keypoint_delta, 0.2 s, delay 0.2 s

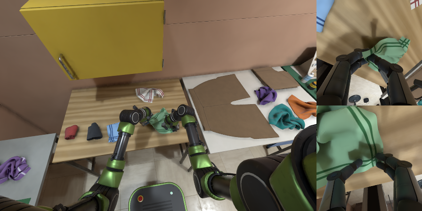R 83 857 414, 0 100 0, 100 0 -10, 30, tips 0 -24 145, 12 23 146, -12 23 146. L -69 773 430, 9 98 20, 69 -20 69, 0, tips 0 5 143, 12 -6 145, -12 -6 145. Base. Head -9 54. Camera 1654, 0 81 58, 100 0 0

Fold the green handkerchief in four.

R499503500513500498487500501t500509497i500493498m500493498 L500500500t500495498i500504498m500505498 B500500500 E500500
